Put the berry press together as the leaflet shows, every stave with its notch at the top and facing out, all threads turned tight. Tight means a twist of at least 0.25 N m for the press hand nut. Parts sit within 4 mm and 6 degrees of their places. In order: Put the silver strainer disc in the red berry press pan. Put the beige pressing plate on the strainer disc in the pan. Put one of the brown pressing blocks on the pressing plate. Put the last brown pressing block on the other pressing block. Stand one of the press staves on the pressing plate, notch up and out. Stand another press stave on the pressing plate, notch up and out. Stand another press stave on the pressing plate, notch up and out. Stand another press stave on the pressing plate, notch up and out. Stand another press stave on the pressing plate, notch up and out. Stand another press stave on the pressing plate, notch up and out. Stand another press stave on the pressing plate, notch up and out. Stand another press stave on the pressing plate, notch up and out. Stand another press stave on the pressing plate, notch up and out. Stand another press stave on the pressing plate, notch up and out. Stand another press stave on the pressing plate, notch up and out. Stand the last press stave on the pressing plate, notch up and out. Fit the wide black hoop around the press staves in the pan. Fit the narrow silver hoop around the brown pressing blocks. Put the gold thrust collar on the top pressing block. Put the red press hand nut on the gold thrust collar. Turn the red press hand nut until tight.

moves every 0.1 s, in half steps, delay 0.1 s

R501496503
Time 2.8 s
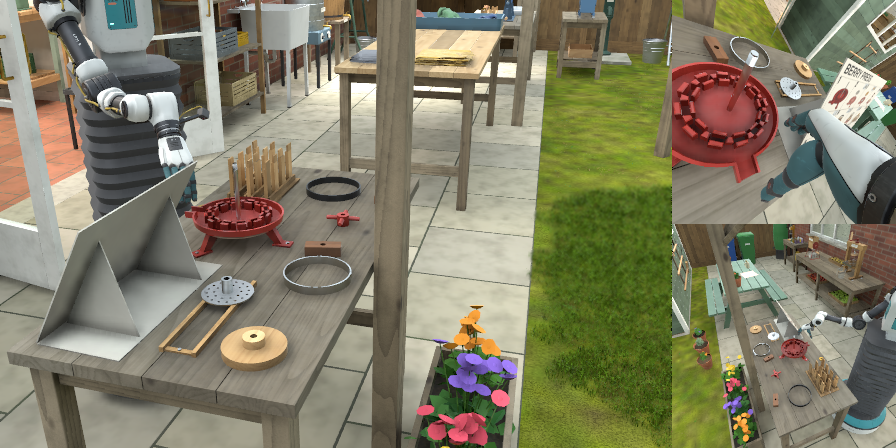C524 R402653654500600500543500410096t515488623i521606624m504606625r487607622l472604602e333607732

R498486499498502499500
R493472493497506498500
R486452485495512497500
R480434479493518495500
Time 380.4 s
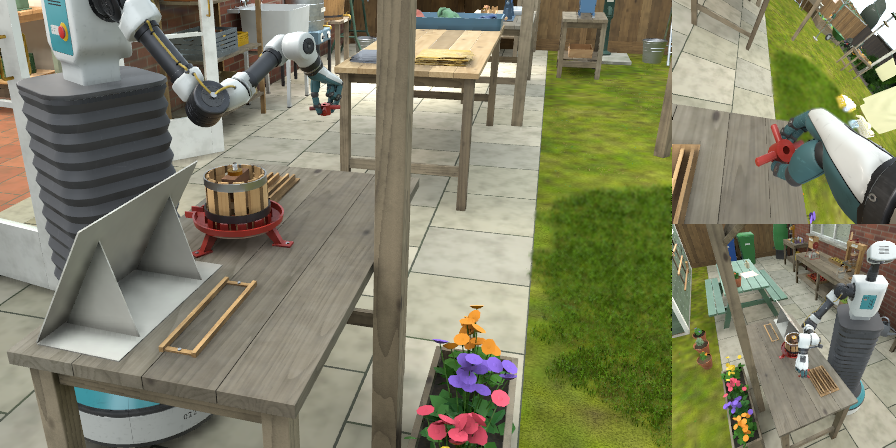C524 R491623743500600500572500569027t515524624i523566625m506566625r490543556l478542551e416603678

Rm500496499
Rt500510498i500496499m500495499
R497496501
hold
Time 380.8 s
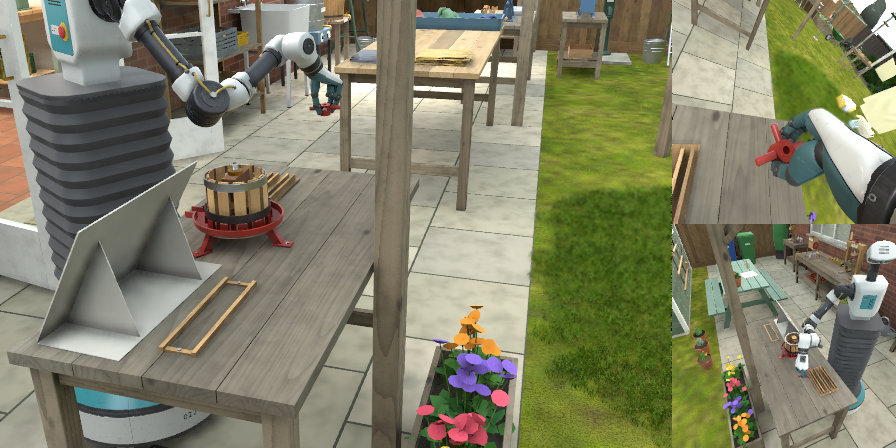C524 R491623743500600500572500569027t515524624i524566625m507566626r490543556l478542551e416603678

Rt501510498 B498500497
B493500487
Rt501509498 B484500472
Ri499497499 B476501457
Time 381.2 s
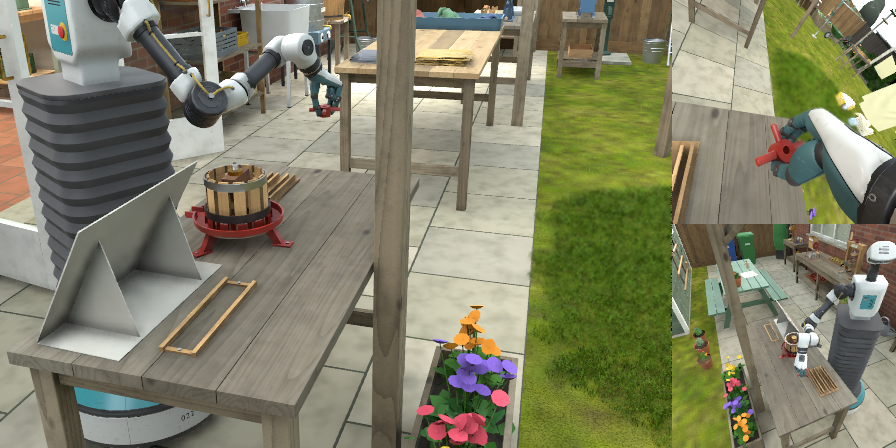C524 R490624735500600499575501566027t515524624i524567625m507566626r490543556l478542551e411602672

B469502446
B463502435
B460502430
B458503425
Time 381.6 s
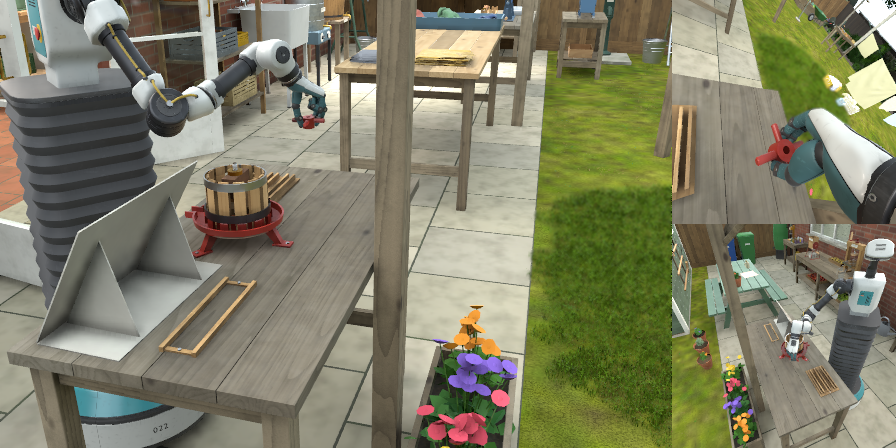C524 R475623696500600500586500551027t515524624i523567625m507566626r490543556l478542551e387602649

Rt501510498i500496500m499494498 B458503426
B461502430
Ri500496499 B464502436
Rm500495498 B470502446
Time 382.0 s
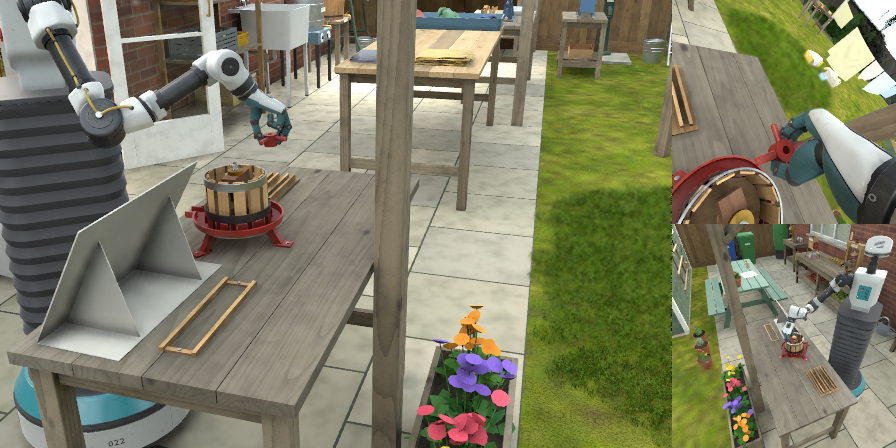C524 R451623657500600500595500532027t515524624i524567626m506566626r490543556l478542551e356603630

Rt500508498 B476501458
R504498505i500497499m500496498 B484500471
Rt500510498 B493500487
Rt501511497m500495498
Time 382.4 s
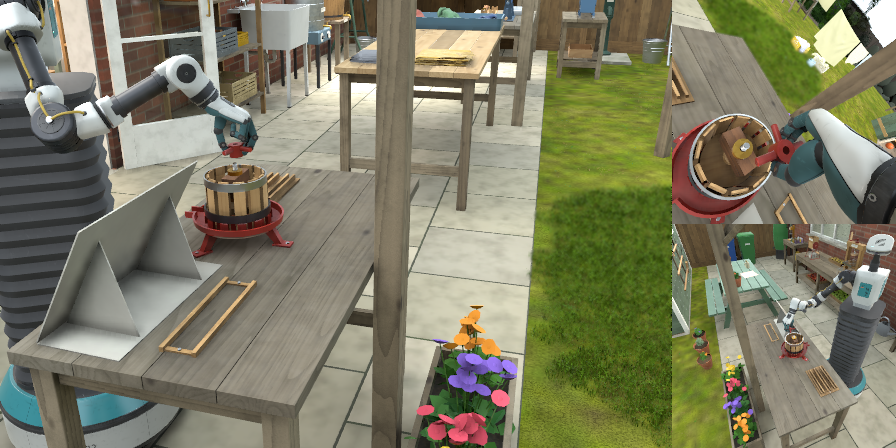C524 R437623642501600500597499524027t515524624i524566625m506566625r490543556l478542551e341603624

Rt501513497i499496499
Rm500494498
Rt501513497i499495499m499493498
hold
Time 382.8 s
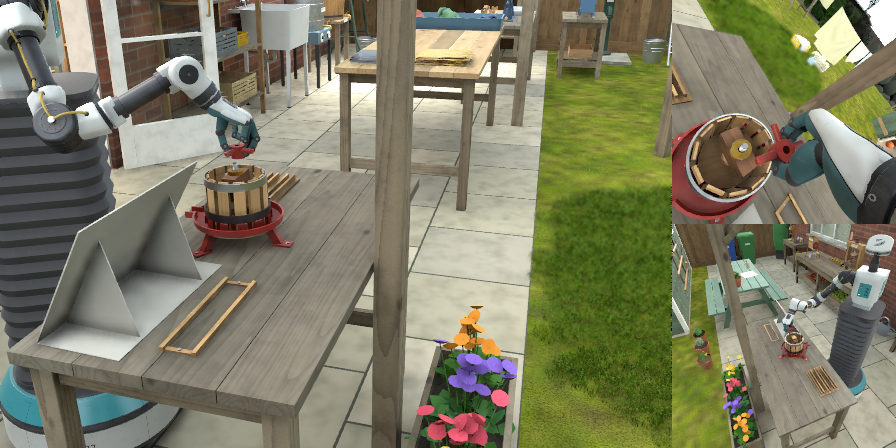C524 R439624643500600499597500524027t515525624i524567625m507566625r490543556l478542551e341603624

Ri499494499
hold
hold
R496504499
